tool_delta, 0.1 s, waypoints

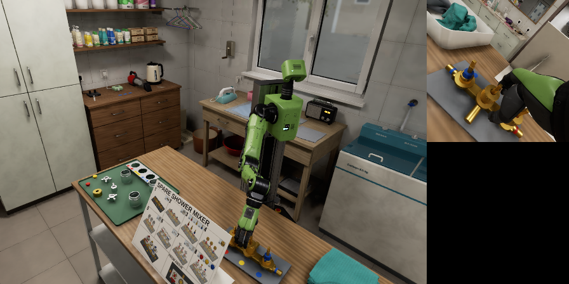R 170 873 811, -2 100 0, -49 0 -87, 54, tips 15 16 124, 22 85 125, 4 84 125, -13 82 122. Base. Camera 1775, 2 47 88, 100 -3 0

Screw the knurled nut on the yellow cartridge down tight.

R505509499500494489464t502525495i499479498m500493499r500497500 B500500499
